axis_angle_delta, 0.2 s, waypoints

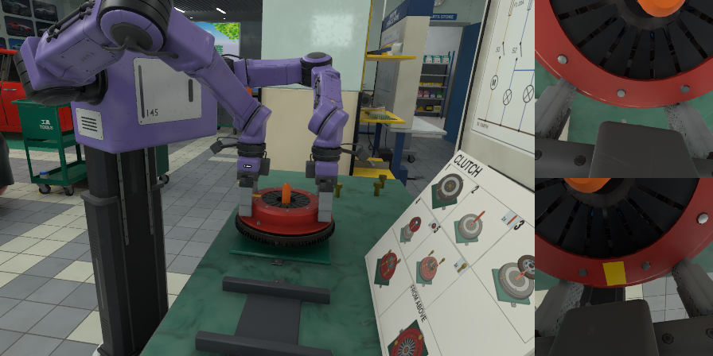R 341 52 86, -2 -1 -100, 50 -87 0, 94. L 499 142 86, 3 0 -100, -50 86 -2, 94. Base. Camera 823 -564 401, -54 78 -30, 81 58 4

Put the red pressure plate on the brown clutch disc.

right position: 1.0 0.5 0.0; rotation: 0.28 -0.89 -0.35 1.6
left position: -1.1 -0.8 -0.3; rotation: -0.34 0.94 0.03 1.0; gripper: 9.3
base: 0.0 0.0 0.0
